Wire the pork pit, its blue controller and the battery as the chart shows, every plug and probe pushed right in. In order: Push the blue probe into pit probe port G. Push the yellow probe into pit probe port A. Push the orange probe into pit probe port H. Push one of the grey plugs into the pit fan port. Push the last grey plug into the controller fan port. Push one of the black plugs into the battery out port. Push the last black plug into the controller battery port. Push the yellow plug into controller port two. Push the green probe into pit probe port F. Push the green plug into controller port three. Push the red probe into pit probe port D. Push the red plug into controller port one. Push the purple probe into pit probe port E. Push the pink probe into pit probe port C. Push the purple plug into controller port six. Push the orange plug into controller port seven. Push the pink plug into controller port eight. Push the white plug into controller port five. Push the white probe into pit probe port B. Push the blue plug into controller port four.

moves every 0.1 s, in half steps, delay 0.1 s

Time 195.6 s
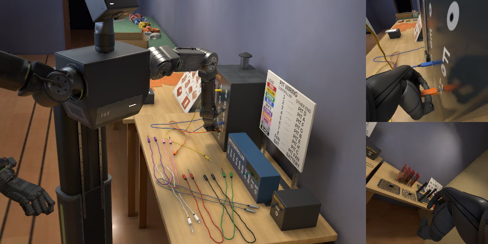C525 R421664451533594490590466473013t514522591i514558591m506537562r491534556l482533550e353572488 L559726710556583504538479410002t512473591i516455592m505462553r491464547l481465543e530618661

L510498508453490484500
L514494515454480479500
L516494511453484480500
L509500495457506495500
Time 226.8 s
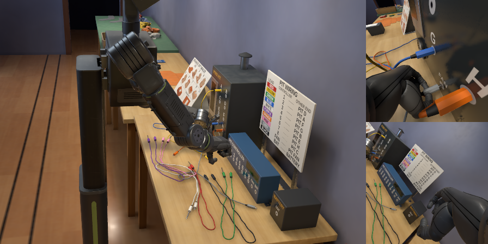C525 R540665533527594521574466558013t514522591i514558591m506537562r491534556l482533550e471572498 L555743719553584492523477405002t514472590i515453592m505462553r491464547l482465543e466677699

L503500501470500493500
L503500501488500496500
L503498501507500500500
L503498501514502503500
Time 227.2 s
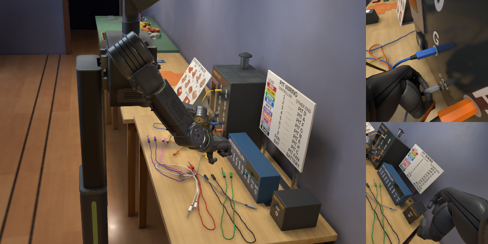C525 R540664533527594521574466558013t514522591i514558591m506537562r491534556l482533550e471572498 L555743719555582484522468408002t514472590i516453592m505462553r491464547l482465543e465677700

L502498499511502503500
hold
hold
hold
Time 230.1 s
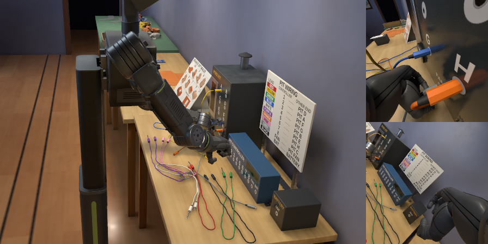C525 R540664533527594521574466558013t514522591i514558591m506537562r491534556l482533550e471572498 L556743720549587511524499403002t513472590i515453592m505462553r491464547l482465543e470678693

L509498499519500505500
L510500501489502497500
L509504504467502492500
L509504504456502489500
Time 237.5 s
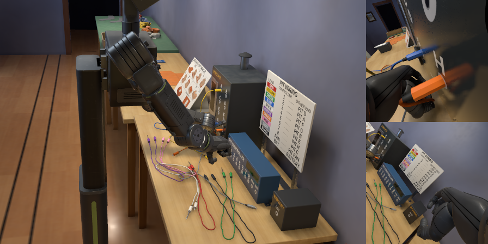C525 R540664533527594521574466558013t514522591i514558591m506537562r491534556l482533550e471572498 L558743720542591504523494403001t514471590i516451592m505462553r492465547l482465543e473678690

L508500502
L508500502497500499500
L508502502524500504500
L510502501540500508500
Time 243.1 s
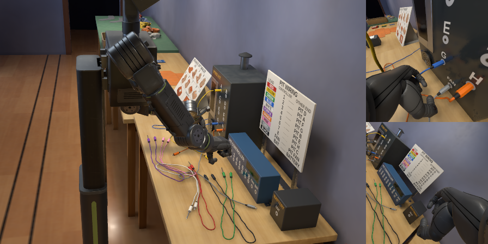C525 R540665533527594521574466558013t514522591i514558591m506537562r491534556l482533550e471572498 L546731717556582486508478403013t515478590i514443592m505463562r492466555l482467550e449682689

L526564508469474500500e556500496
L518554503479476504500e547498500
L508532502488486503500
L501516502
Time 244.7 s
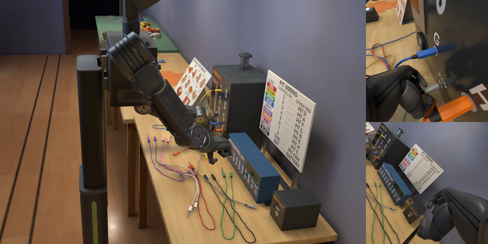C525 R540665533527594521574466558013t514522591i514558591m506537562r491534556l482533550e471572498 L556742718557580483522465409013t515479590i514443592m505463562r492466555l482467550e464681688

L501500502500500500500
Lt500498500i500503500
Lt501495500i501505500
Li501505500
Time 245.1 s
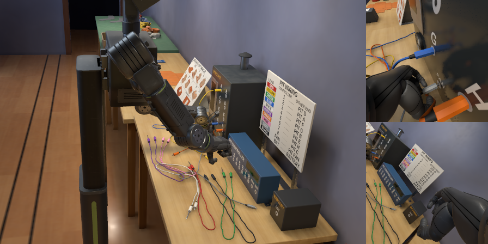C525 R540665533527594521574466558013t514522591i514558591m506537562r491534556l482533550e471572498 L556743718557580483522465409010t514477590i515445592m505463562r492466555l482467550e465681688

Li500505500
Lt500498500i500505500
Li500500499
Lt500498500
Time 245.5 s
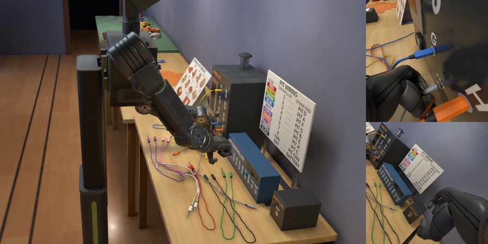C525 R540665533527594521574466558013t514522591i514558591m506537562r491534556l482533550e471572498 L556743718557580483522465409005t515474590i515450592m506463562r492466555l482467550e465681688

Lt500497500i500499500
Lt500496500
Lt500496500
Lt500498499i500503499
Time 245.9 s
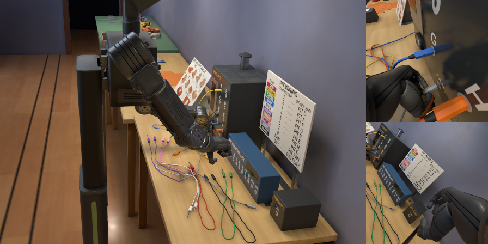C525 R540665533527594521574466558013t514522591i514558591m506537562r491534556l482533550e471572498 L556742718557580483522465409003t514471591i515448592m506463562r492466555l482467550e465681688

Lt501495497i501507497m500500498r500500499l501500498
Lt501491494i502511494m500500497r500500498
Lt501490494i502511494
Lt501490495m500500497r500500498l500500498
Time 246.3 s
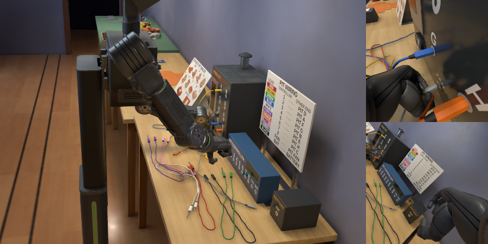C525 R540665533527594521574466558013t514522591i514558591m506537562r491534556l482533550e471572498 L556743718557580483522465409001t515470589i515450591m506463560r492466553l483467548e465681688

Lr500500498
Lm500500497r500500498l500500498
Lr500500498l500500498
hold
Lm500500498r500500498l500499498
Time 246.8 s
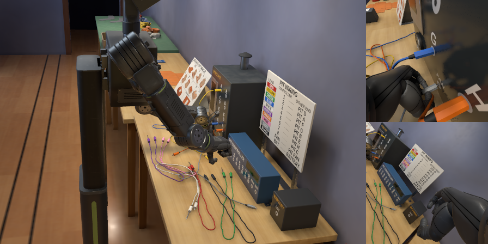C525 R540665533527594521574466558013t514522591i514558591m506537562r491534556l482533550e471572498 L556743718557580483522465409001t515470590i515450591m506463556r492466550l482467545e465681688

hold
Lm500500498r499499498l500499498
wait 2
L499500503505500501500t502486492i503514492m500499499r500499499
L500498504516500504500t502485491i503515491l500499500
L506498506526500505500m500499499r500499499
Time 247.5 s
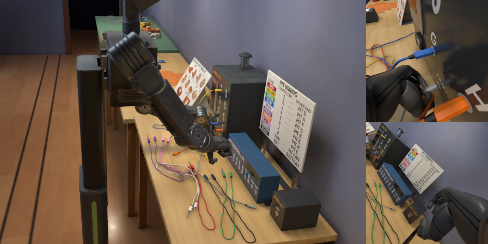C525 R540665533527594521574466558013t514522591i514558591m506537562r491534556l482533550e471572498 L556743718557581484522467408001t514470589i515450591m506463553r491465548l482465543e465681687

L508498505532500506500
L507498503524500504500
L507498503503500501500
L507500503484500496500
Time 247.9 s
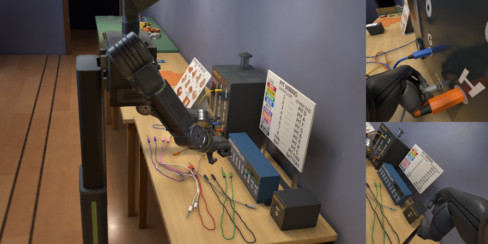C525 R540665533527594521574466558013t514522591i514558591m506537562r491534556l482533550e471572498 L557743719554584497523481404001t513469589i516450591m506462553r491464547l482465543e467681685

L508500505470500493500
hold
L507500503497500499500
L508500502518500503500
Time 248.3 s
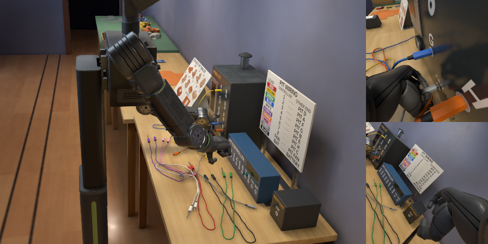C525 R540664533527594521574466558013t514522591i514558591m506537562r491534556l482533550e471572498 L557743719556581487523469408001t512469589i516450591m506462553r491464547l482465543e466681687

L508500502530500507500
L510500501
L508500502502500499500
L508500502488500496500
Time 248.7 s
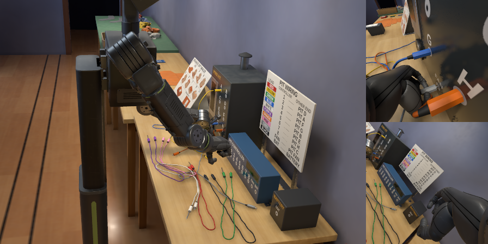C525 R540665532527594521574466558013t514522591i514558591m506537562r491534556l482533550e471572498 L557743719554584497523482404001t512469589i516450591m506462553r491464547l482465543e468681685

hold
L508500502492502498500
hold
hold
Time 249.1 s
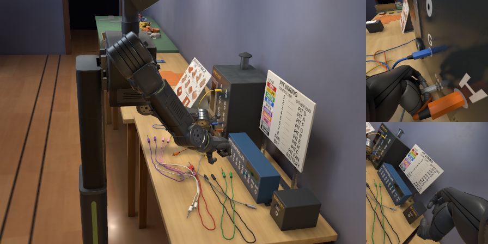C525 R540664533527594521574466558013t514522591i514558591m506537562r491534556l482533550e471572498 L557743719555583492523476406001t512469589i516450591m506462553r491464547l482465543e467681686

hold
L508498502497500499500
L508496502489500497500
L508494502481500495500
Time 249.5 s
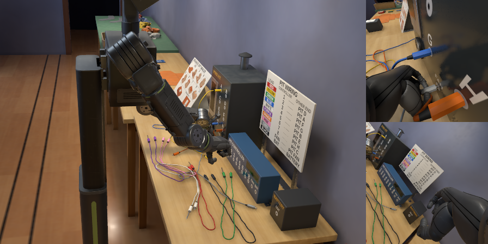C525 R540664533527594521574466558013t514522591i514558591m506537562r491534556l482533550e471572498 L557743719556583491523474406001t512469589i516450591m506462553r491464547l482465543e467681686

L510494501492500498500
L510496501510500501500
L509498499525502506500
L509498499529502506500
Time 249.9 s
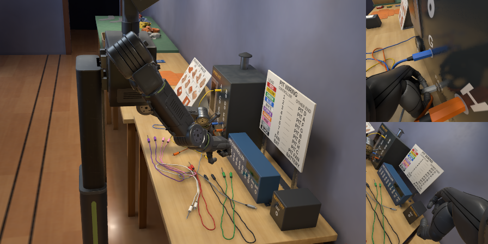C525 R540664533527594521574466558013t514522591i514558591m506537562r491534556l482533550e471572498 L557742719555583492523475406001t512469589i516450591m506462553r491464547l482465543e467681685

L509500499513502502500
L508502502492500498500
L509502504475500494500
L509502504470500493500
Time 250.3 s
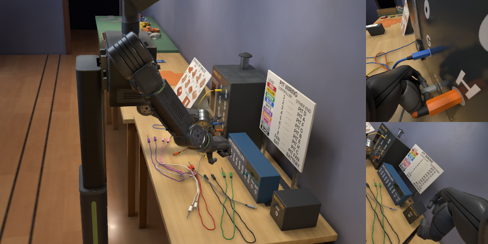C525 R540664533527594521574466558013t514522591i514558591m506537562r491534556l482533550e471572498 L557742719555583492523476406001t512469589i516450591m506462553r491464547l482465543e467681685

L508500502486500497500
L508500502508502502500
L507498500525502506500
L509498499530502507500
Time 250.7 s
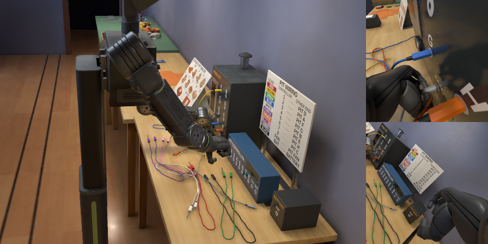C525 R540664533527594521574466558013t514522591i514558591m506537562r491534556l482533550e471572498 L557742719555583491523475406001t512469589i516450591m506462553r491464547l482465543e467681685

L509498499524500504500
hold
hold
hold
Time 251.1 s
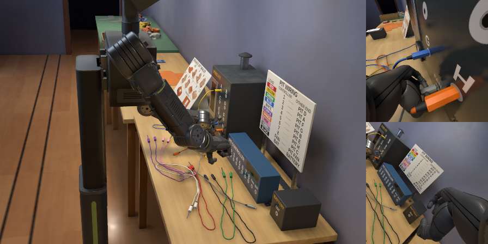C525 R540664533527594521574466558013t514522591i514558591m506537562r491534556l482533550e471572498 L557742719553584500523485404001t512469589i516450591m506462553r491464547l482465543e468681683

hold
hold
L510498501489500497500
L512498500478500495500
L510496501468500494500
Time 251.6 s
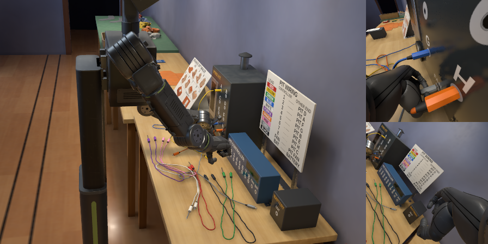C525 R540664533527594521574466558013t514522591i514558591m506537562r491534556l482533550e471572498 L557742719554584496524481405001t512469589i516450591m506462553r491464547l482465543e468681684

L510496501470502493500
L507498500486502497500
L507500500507502500500
L507502500524502504500
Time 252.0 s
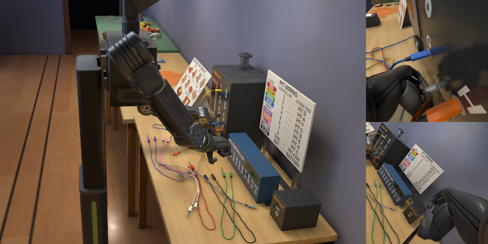C525 R540664533527594521574466558013t514522591i514558591m506537562r491534556l482533550e471572498 L558742719556582488523471407001t513469589i516450591m506462553r491464547l482465543e468681685

L510502501529500506500
L508502502514500503500
L507502503492500498500
L508504505474500495500
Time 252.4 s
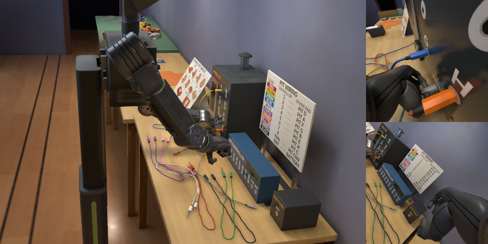C525 R540665532527594521574466558013t514522591i514558591m506537562r491534556l482533550e471572498 L558743719555584496523480405001t513469589i516450591m506462553r491464547l482465543e469681683

L508502505470500493500
L508500502486500497500
L510498501505502501500
L510498501514502503500
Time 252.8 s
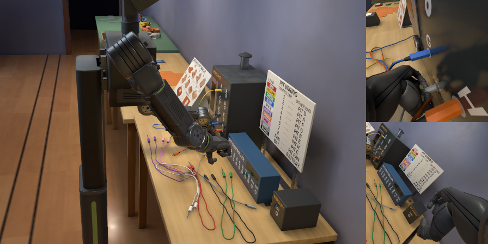C525 R540664533527594521574466558013t514522591i514558591m506537562r491534556l482533550e471572498 L558743719556582488523471407001t512470589i516450591m506462553r491464547l482465543e468681684

hold
hold
hold
hold
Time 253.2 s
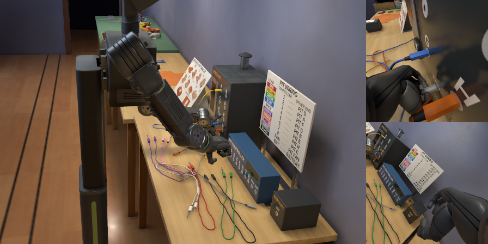C525 R540664533527594521574466558013t514522591i514558591m506537562r491534556l482533550e471572498 L558742719555583492523475406001t512469589i516450591m506462553r491464547l482465543e469681684

L508500502503500501500
L510500501511500503500
L510500501519500505500
L510500501508500502500
L508500502489500497500
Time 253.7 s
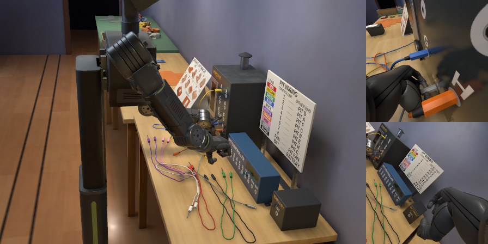C525 R540664532527594521574466558013t514522591i514558591m506537562r491534556l482533550e471572498 L558742719554584497523482404001t513469589i516450591m506462553r491464547l482465543e469681683

L508500502473500493500
L509500504470502493500
L508500502486502497500
L510500501508502502500
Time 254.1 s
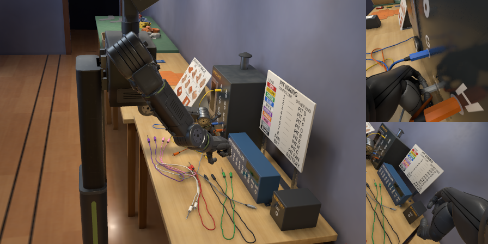C525 R540664533527594521574466558013t514522591i514558591m506537562r491534556l482533550e471572498 L558742719557581487523469408001t512469589i516450591m506462553r491464547l482465543e468681684

L510500501525500506500
L509500499530500507500
L510500501524500504500
hold
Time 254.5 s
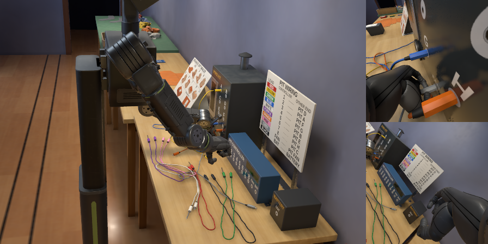C525 R540665532527594521574466558013t514522591i514558591m506537562r491534556l482533550e471572498 L558742719554584498524483404001t513469589i516450591m506462553r491464547l482465543e470681682

hold
hold
hold
L504502502t504485493
L507500503t503490496i502511494m500501502r500500501l500501501e503498510
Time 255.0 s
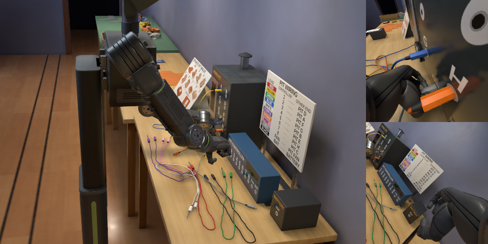C525 R540664533527594521574466558013t514522591i514558591m506537562r491534556l482533550e471572498 L558742719554584500523485404001t513469589i515450591m506462553r491464547l482465543e470681682

Lt502500500i500502498m500502506r500500503l501502504e502496515
L505500501t501506501i499495500m500500507r500503506l501502505
L503500501t502507501i499494500m500500505r500502506l500501503e501496518
L497502499t501507502i499495501m500500504e497498518
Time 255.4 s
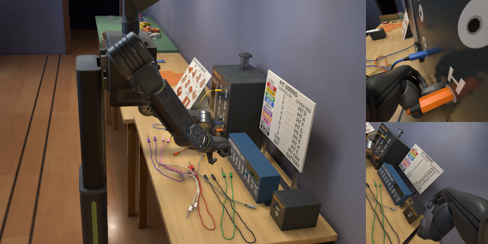C525 R540665533527594521574466558013t514522591i514558591m506537562r491534556l482533550e471572498 L559742719554584500523485404007t514474589i515446591m506463559r492466553l482467548e469681684

L496502500t501505501l500500501
Lt501503501i499500500m499500504r500500502
Li500501500l501500501
Lm499499503l500500501
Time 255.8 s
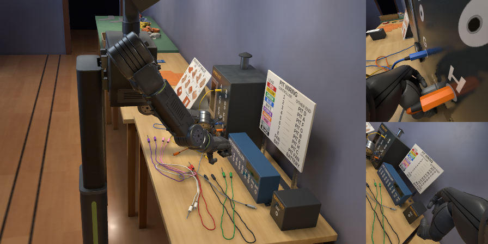C525 R540665533527594521574466558013t514522591i514558591m506537562r491534556l482533550e471572498 L558742719554584500523485404012t515479591i514444592m505464561r492466555l482467549e469681686

Lm500499503l500500501
Lt500500501
L498498501i500499500
L494490501t500499500l501500501e494500509
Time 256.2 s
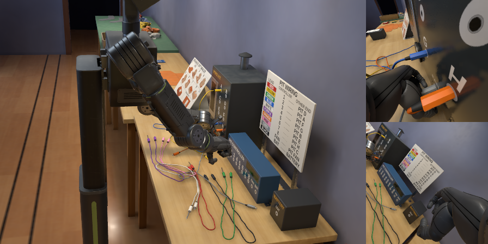C525 R540665533527594521574466558013t514522591i514558591m506537562r491534556l482533550e471572498 L558742719554584500523485404012t515479591i514444592m505464563r492466556l482467549e468681686

L489482502t500501500i500498500e483500515
L481472500t500502499
L468466498m500500499
L454464493m500500498
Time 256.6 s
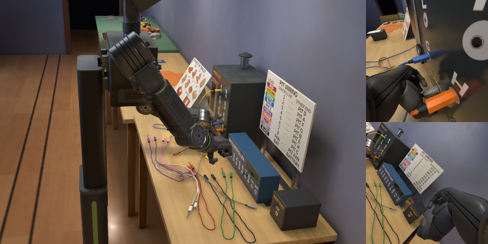C525 R541665533527594521574466558013t514522591i514558591m506537562r491534556l482533550e471572498 L556739719553585500523485404013t514479591i514442592m505463564r492466556l482467550e465681687

L443466490500500500500
L438468486
L440474490t500501500
L451482492t500499500
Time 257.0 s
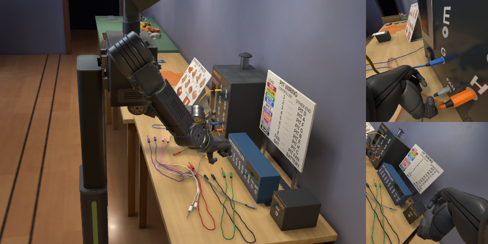C525 R540665532527594521574466558013t514522591i514558591m506537562r491534556l482533550e471572498 L547733717553585500523486404015t514480590i514442592m505463562r492466556l482467550e454682687

L466488497
hold
hold
hold
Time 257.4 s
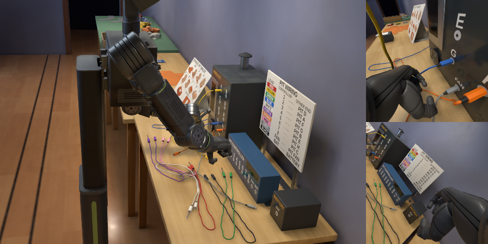C525 R540665533527594521574466558013t514522591i514558591m506537562r491534556l482533550e471572498 L543732717553585500523486404014t514479590i514442592m505463562r492466556l482467550e450682687

hold
L492498498500502500500
L485494498502502499500
L480494498503504501500
L479494496503504501500
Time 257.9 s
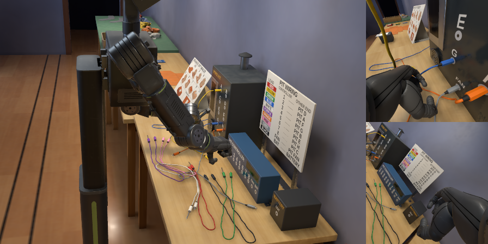C525 R540665533527594521574466558013t514522591i514558591m506537562r491534556l482533550e471572498 L541731716553585500522486404014t514479590i514442592m505463562r492466556l482467550e448682687

L485494498e484498508
Le491498508
hold
hold
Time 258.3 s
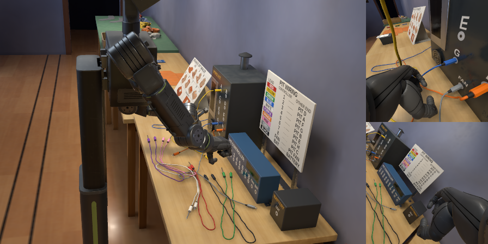C525 R540665533527594521574466558013t514522591i514558591m506537562r491534556l482533550e471572498 L539731716553585500521487403014t514479590i514442592m505463562r492466556l482467550e446682688

hold
B497497497
B490489486
B479478472
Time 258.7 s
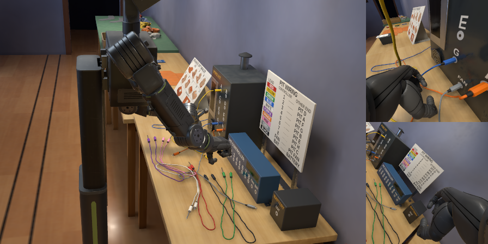C525 R539664531527594520575466557013t514522591i514558591m506537562r491534556l482533550e468572496 L540731714553585499520487403014t514479590i514442592m505463562r492466556l482467550e446682686

L493494492502500499500 B469468459
B462462450
B459459446
B460460447
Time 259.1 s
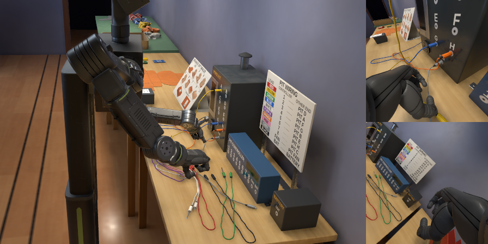C525 R514665499530594517582466546013t514522591i514558591m506537562r491534556l482533550e440571477 L540730681553585493506487401014t514479590i514442592m505463562r492466556l482467550e443682668

B465464453
B474473464
B484483478
B495492489
